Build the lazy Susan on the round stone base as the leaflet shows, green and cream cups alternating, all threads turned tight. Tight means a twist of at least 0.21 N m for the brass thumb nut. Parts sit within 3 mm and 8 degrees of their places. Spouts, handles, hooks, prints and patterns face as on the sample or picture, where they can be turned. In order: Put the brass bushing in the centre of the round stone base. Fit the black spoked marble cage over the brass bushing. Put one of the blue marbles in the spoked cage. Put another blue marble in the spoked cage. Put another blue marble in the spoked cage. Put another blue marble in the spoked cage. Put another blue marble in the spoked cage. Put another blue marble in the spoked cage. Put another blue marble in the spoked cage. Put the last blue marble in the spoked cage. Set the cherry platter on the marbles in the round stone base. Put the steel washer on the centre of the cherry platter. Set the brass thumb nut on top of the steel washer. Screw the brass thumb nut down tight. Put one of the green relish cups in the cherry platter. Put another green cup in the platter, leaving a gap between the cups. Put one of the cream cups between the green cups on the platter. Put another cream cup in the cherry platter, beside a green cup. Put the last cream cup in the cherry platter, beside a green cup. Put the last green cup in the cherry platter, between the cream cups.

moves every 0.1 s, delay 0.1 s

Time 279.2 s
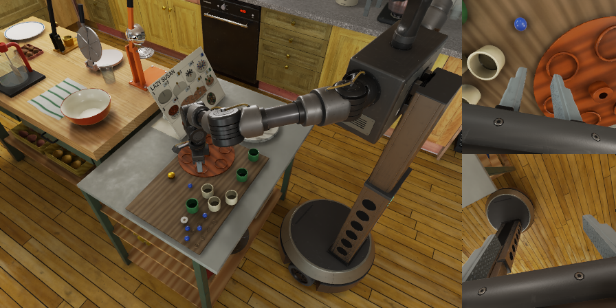C548 R656664610500600500568500573110e716587587 L463764463501600500486500599033e494665421

L475512472
L485515484
L494515493
L499510500
hold
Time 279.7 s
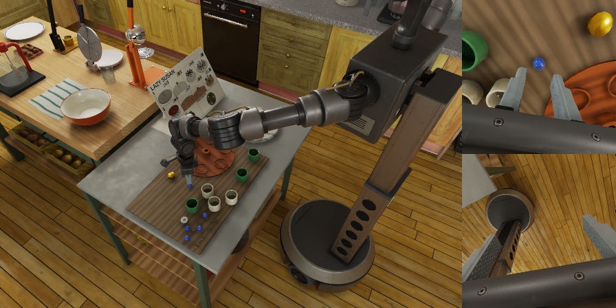C548 R656664610500600500568500573110e716587587 L454770453500600500482500598033e495667421

hold
hold
L500507500
L500515500
L500523500
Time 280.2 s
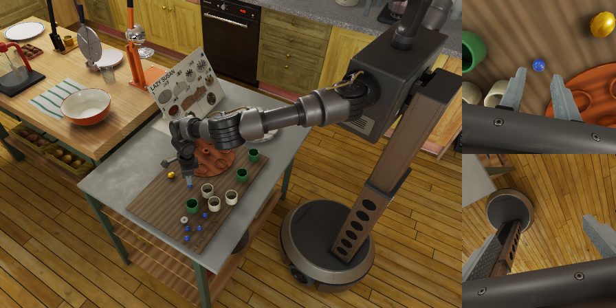C548 R656664610500600500568500573110e716587587 L454772453500600500482500598033e495668421

L500525500
L500521500
L500515500
hold
hold
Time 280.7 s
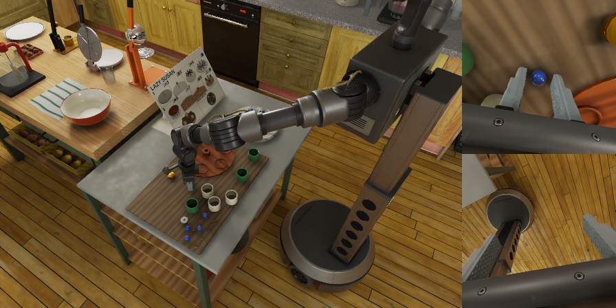C548 R656664610500600500568500573110e716587587 L454782453500600500482500598033e495675425

hold
L500500500500500500483
hold
hold
hold
hold
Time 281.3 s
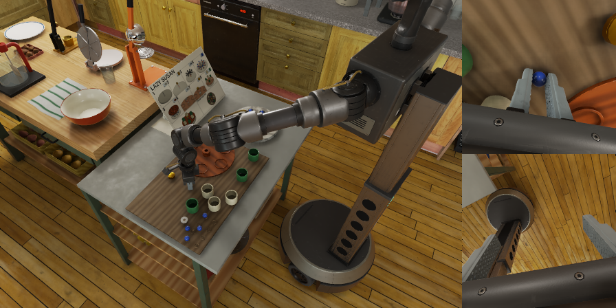C548 R656664610500600500568500573110e716587587 L454782453500600500482500598018e495675426

hold
L500492500
L501483502
L505474509
L511471519
L517476534
L522485545e496491516
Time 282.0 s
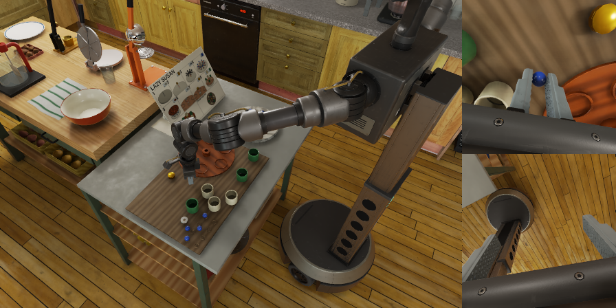C548 R656664610500600500568500573110e716587587 L456774456500600500482500598018e495670423

L526493552e495495525
L527497553
L526498554
L526499552
L527498552
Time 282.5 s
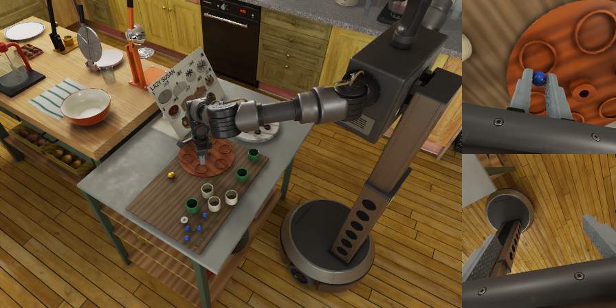C548 R656664610500600500568500573110e716587587 L468770480500600500482500598018e493668434

L527498553
L527498553
L526499553
L526499552
L526499552e508501547
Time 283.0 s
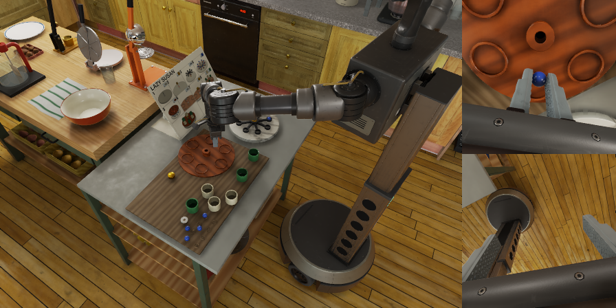C548 R656664610500600500568500573110e716587587 L481769506500600500482500598018e493671454

L527498553
L527498553
L527497552
L527498553
L526498553
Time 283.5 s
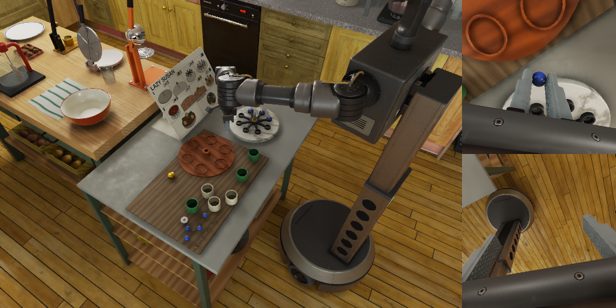C548 R656664610500600500568500573110e716587587 L494768531500600500482500598018e499672477

L526499552
L526500551
L525502549
L521508541
L516513531
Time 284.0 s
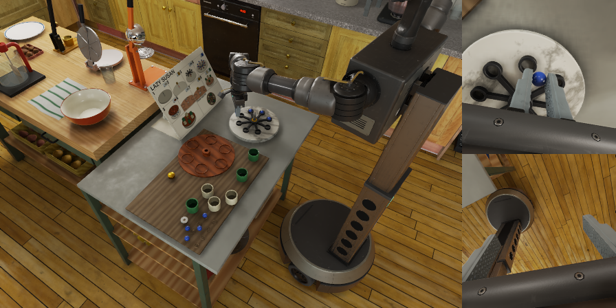C548 R656664610500600500568500573110e716587587 L507768556500600500482500598018e514674501

L508516517
L502515507
L499510500
hold
L500500500
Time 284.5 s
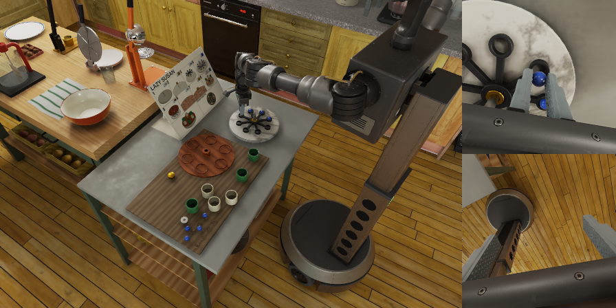C548 R656664610500600500568500573110e716587587 L511774565500600500482500598018e524680511

hold
hold
L500500500
L500501500
L499504500
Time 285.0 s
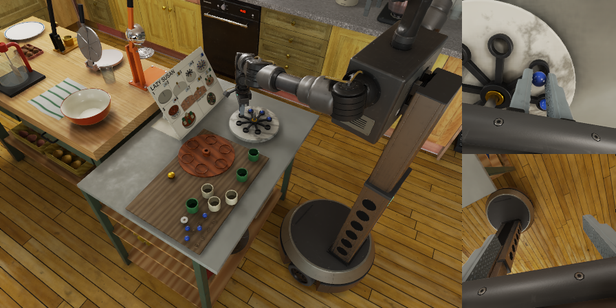C548 R656664610500600500568500573110e716587587 L511775565500600500482500598018e524680511

L500507500
L500508500
L500507499500500500512
L499505499
hold
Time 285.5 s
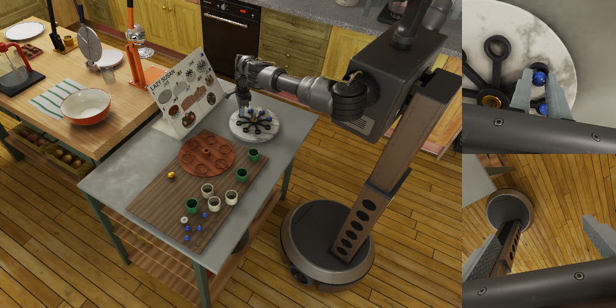C548 R656664610500600500568500573110e716587587 L511777565500600500482500598018e526682512

hold
hold
hold
L500492500
L499483498500500500503
L496474488
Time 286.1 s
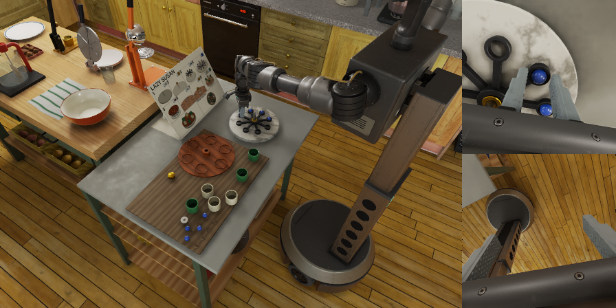C548 R656664610500600500568500573110e716587587 L511776565500600500482500598030e526682512

L494472475500499500500e464477467
L489478459
L487487448500499500500
L486495441500498499500
L486497441
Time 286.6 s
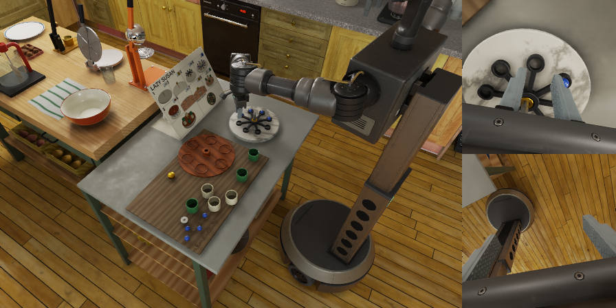C548 R656664610500600500568500573110e716588587 L507767548499600500481500598033e509673495

L485498441
L486499442499499500500
L486499442499498500500
L486499442e486494445
L485499442500498500500e489493444
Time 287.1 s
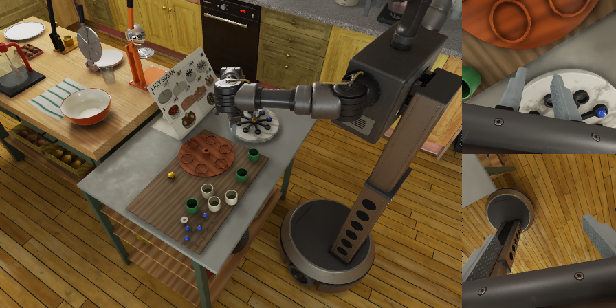C548 R656664610500600500568500573110e716588587 L499766520499600500478500598033e496672468

L485499442e492492445
L485499441500498499500
L485498442
L485498442500498500500
L485499441
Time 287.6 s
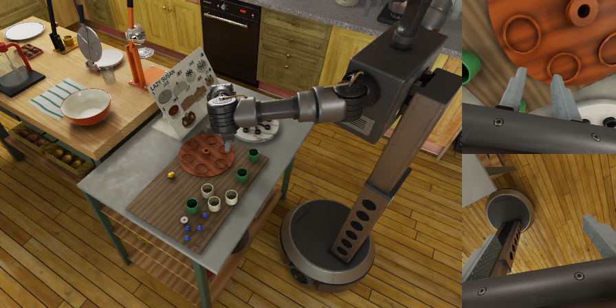C548 R656664610500600500568500573110e716588587 L492765492500600500476500597033e492669440

L486499442500498500500
L486499442
L486498442
L485498442499499500500
L485499442499498500500
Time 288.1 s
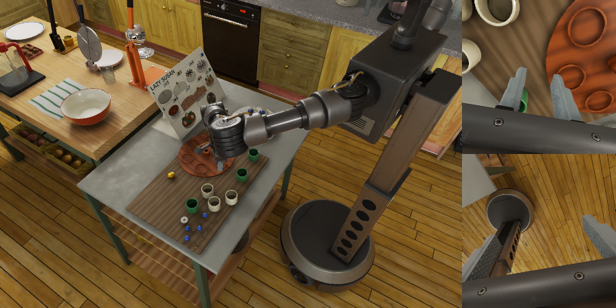C548 R656664610500600500568500573110e716588587 L484764463500600501474499596033e497667413

L485499442
L485499441500498500500
L485498442
L486499442500498500500
L486501444
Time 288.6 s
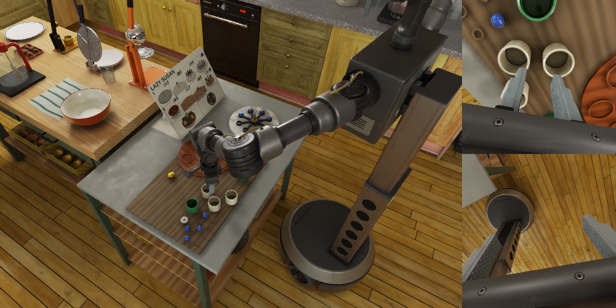C548 R656664610500600500568500573110e716588587 L477764435500600500471500596033e506664393

L488507452
L490512462
L494515479
L497515490
L500510499
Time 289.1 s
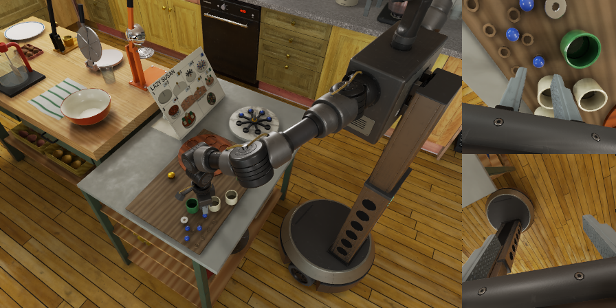C548 R656664610500600500568500573110e716588587 L472768416500600500470500595033e512664385

hold
L500500501500499501500
hold
hold
hold
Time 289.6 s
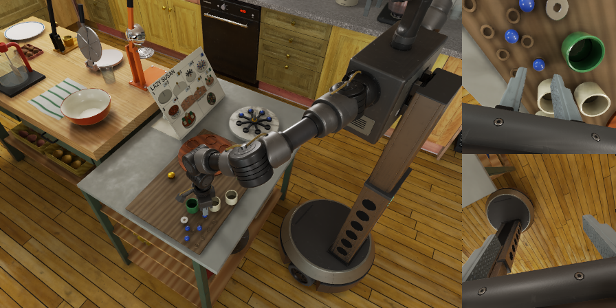C548 R656664610500600500568500573110e716588587 L472770416500600500469500595033e511665386

hold
hold
L500500501
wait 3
L500507500e495499505
L501515500
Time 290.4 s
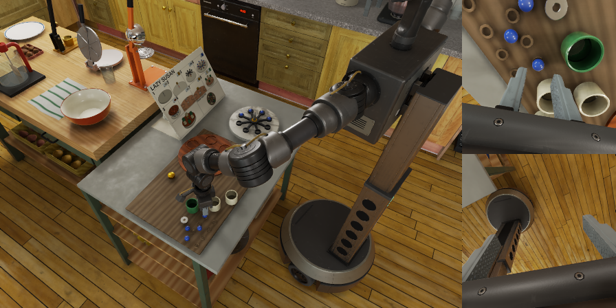C548 R656664610500600500568500573110e716587587 L472770417500600500469500595033e511665386

L501522500
L501526500
L500522500
L500515500
L500507499500500500500
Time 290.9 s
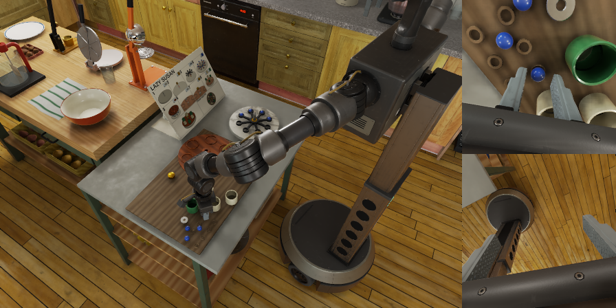C548 R656664610500600500568500573110e716587587 L472780417500600500469500595033e508667391

hold
hold
L500499500500500500483
hold
L500500500
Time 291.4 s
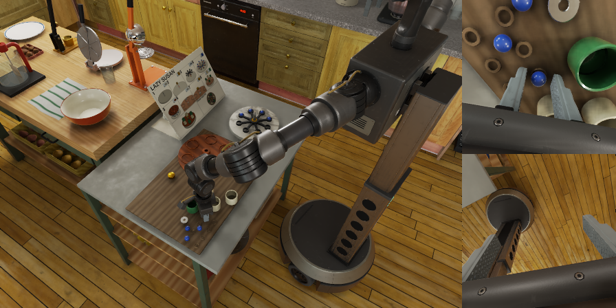C548 R656664610500600500568500573110e716587587 L472782416500600500469500595033e508668391

hold
hold
hold
L501491501
L501481502
L504468507500501500500
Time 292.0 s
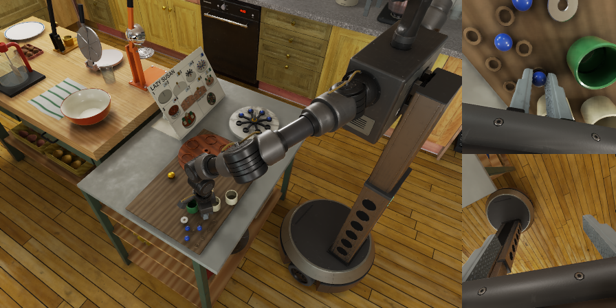C548 R656664610500600500568500573110e716587587 L472780417500600500469500595018e508668391

L509461515500502500500
L517466530500504500500
L524477543500505500500
L528490553500507500500
L529497555500507499500
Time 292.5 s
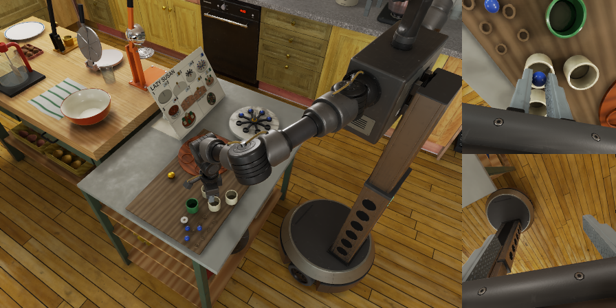C548 R656664610500600500568500573110e716587587 L480765429499600500475500597018e510663387

L530501555500507499500
L531501555500506499500e479504536
L531501555500507500500
L530500555500507500500
L531501555500507500500
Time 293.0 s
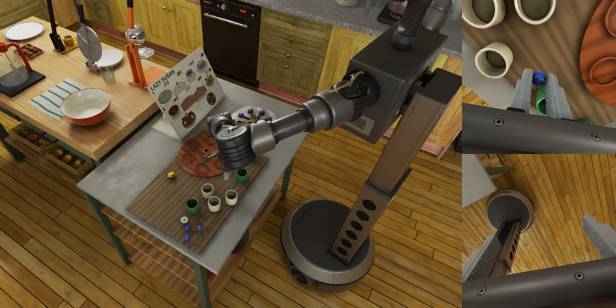C548 R656664610500600500568500573110e716587587 L494765456499600500486500599018e501665402

L531501555500506499500
L531501555500506499500
L530501555500507500500e488507562
L531501555501507500500e491504562
L531500555501507500500e496505565
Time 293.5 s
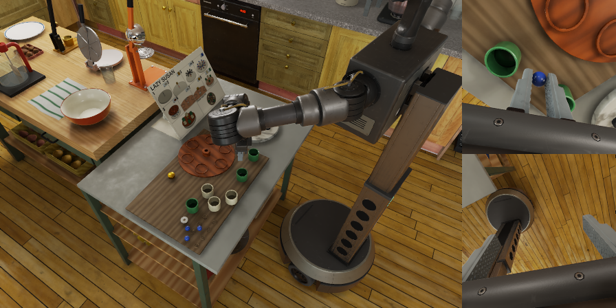C548 R656664610500600500568500573110e716587587 L509766483500600500497500600018e494670428

L531500555500506500500
L530500555500507500500
L530501555500507499500e509501568
L530501555500507500500e512495567
L530500555500507500500e517496566
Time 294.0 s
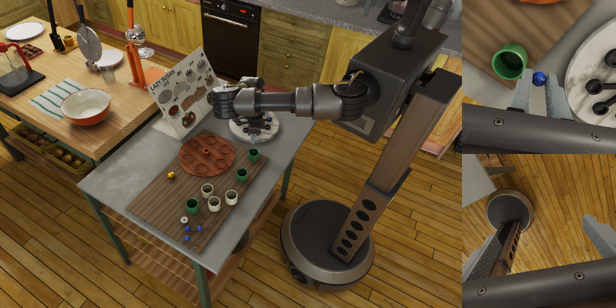C548 R656664610500600500568500573110e716587587 L524767509500600500509500600018e494672460

L531500555501506500500e521499561
L531501554501506500500e525504557
L530503553501506500500e528505554
L525509545500505500500
L519514536500503500500
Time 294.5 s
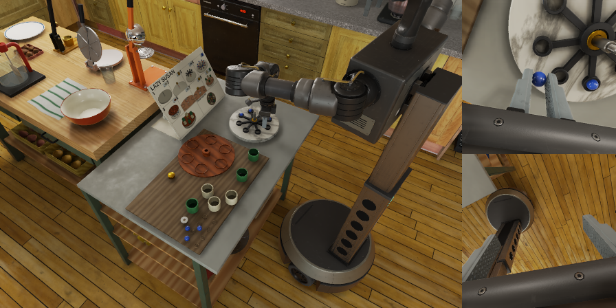C548 R656664610500600500568500573110e716587587 L539767535500600500519500598018e505672489

L511518520
L505517508
L500511500
hold
hold
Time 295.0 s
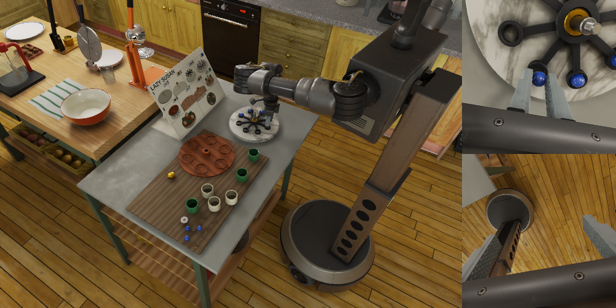C548 R656664610500600500568500573110e716587587 L544774543500600500521500598018e513678499

hold
hold
L500504500
L500508499
L500510498
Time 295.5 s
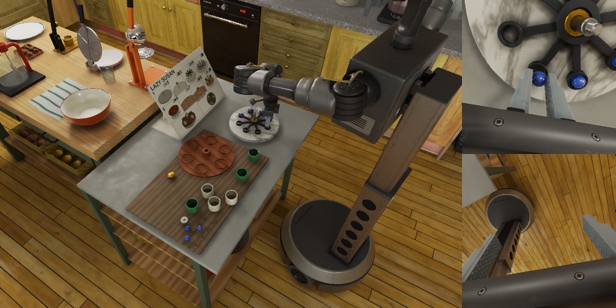C548 R656664610500600500568500573110e716587587 L544775543500600500521500598018e513678499

L500507499500500500512
L500504500
hold
hold
hold
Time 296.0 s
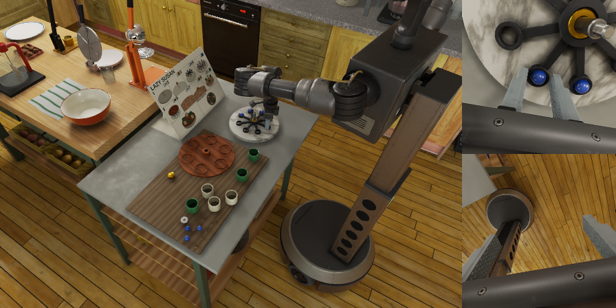C548 R656664610500600500568500573110e716587587 L544778543500600500521500598030e513680499

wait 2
L500492499
L499482497500500500503
L493473487500499500500
L485472475500497500500
L477479460500495500500
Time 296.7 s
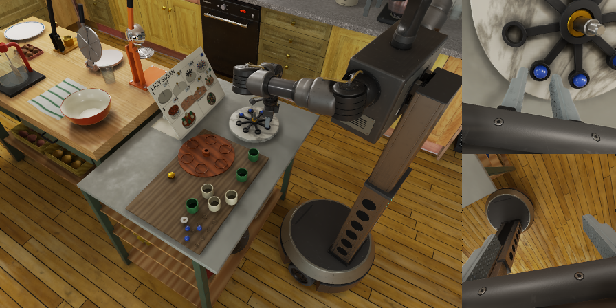C548 R656664610500600500568500573110e716587587 L543772541500600500521500598033e511676497

L472488451500493500500e472488453
L469496445500492500500e473493445
L469498445500492500500e476493442
L470499446500492500500
L470499445499491500500
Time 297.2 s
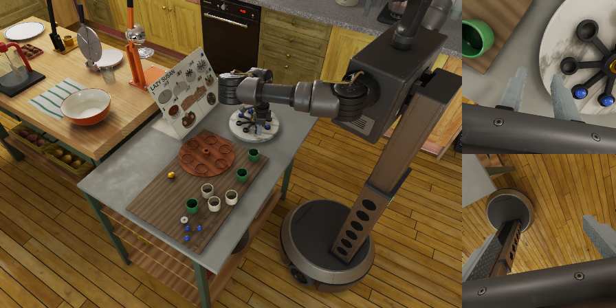C548 R656664610500600500568500573110e716587587 L529766518500600501509499600033e498671474

L469499445499491500500
L469499445500492500500
L469499445500492500500
L469499445500492500500e501491437
L469499445500491500500
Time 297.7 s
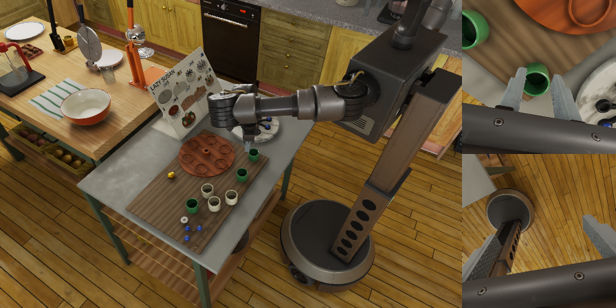C548 R656664610500600500568500573110e716587587 L514766492500600500495500600033e492669442

L469498445500491500500
L469498445500491500500
L469498446499492500500
L470499446499492500500
L469499446500491500500
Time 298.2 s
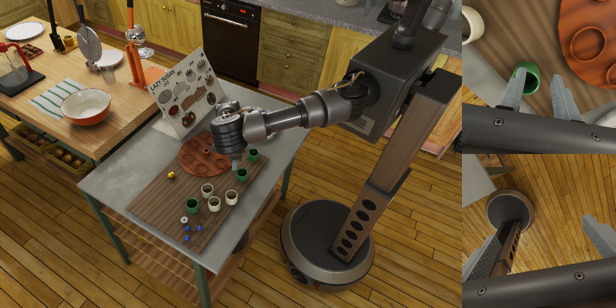C548 R656664610500600500568500573110e716587587 L499765465500600500481500598033e497665413

L469499445500491500500
L469499445500492500500
L470499445500492500500
L470499446500492500500
L469498446499491501500
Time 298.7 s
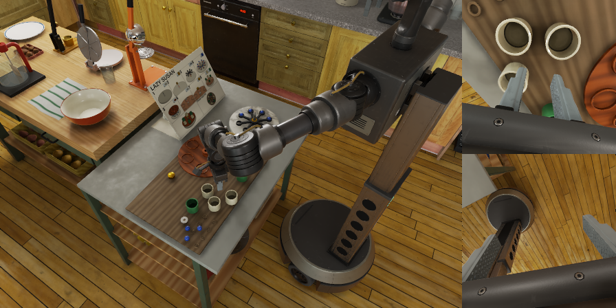C548 R656664610500600500568500573110e716587587 L484764439501600500467500594033e507663392

L469498446499491501500
L469498446500491500500
L469499446500492500500
L469500445500492500500
L470501447499492501500
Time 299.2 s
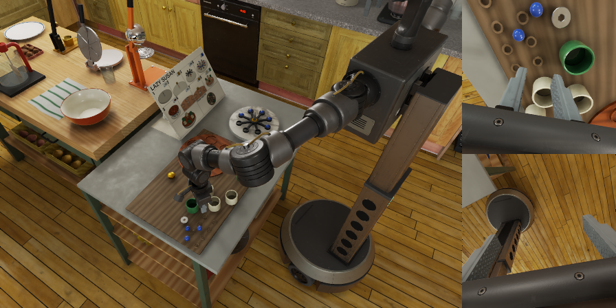C548 R656664610500600500568500573110e716587587 L468764413501600501454500589033e512662384

L474506454499494501500e493503508
L479511464499496501500e490504513
L486515478
L494516490
L499511498500500500500
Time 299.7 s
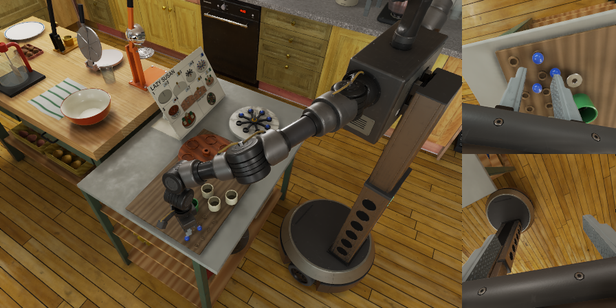C548 R656664610500600500568500573110e716587587 L457767392500600500446500584033e509664389

L501505500
hold
hold
hold
L500507501
